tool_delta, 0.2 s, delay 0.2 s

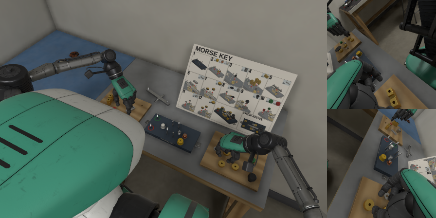R 230 773 417, 0 100 0, -77 0 64, 10, tips 16 29 124, 15 65 125, 6 43 74, -10 40 66, -21 39 59. L -166 759 641, -8 99 -9, -72 0 70, 36, tips 15 -12 125, 15 -82 126, 6 -44 74, -10 -40 66, -21 -39 59. Base. Camera 849, 0 77 64, 100 -1 0

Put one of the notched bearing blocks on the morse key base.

R500500500500500500501t500500500i500500500m500500500r500500499l500500500 L498501516500500500500t501500500i500500500m500500500r500500499l500500499 B500500500
